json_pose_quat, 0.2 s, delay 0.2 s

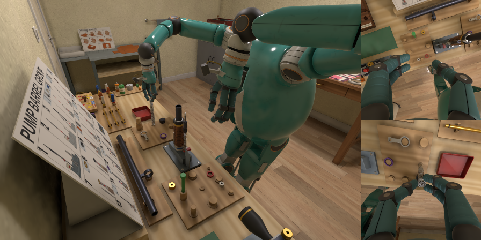R 487 -175 179, 0 -1 -100, 42 -91 1, 9, tips 0 -14 145, 12 12 146, -12 13 146. L 336 287 333, 26 -2 -97, -8 -100 0, 45, tips 0 32 146, 12 -30 147, -12 -30 146. Base. Camera 542 733 617, -19 -82 -54, -97 23 -1
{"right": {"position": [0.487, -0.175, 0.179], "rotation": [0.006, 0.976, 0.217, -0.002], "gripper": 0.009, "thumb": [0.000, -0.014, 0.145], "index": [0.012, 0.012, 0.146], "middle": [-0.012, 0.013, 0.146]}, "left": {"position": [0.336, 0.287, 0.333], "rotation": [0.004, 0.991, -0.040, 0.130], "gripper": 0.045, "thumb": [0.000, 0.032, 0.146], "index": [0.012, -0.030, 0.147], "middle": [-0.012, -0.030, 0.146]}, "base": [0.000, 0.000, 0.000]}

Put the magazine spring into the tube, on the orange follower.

{"right": {"position": [0.487, -0.173, 0.234], "rotation": [0.005, 0.976, 0.217, -0.001], "gripper": 0.000, "thumb": [0.000, -0.008, 0.142], "index": [0.012, 0.007, 0.144], "middle": [-0.012, 0.009, 0.144]}}
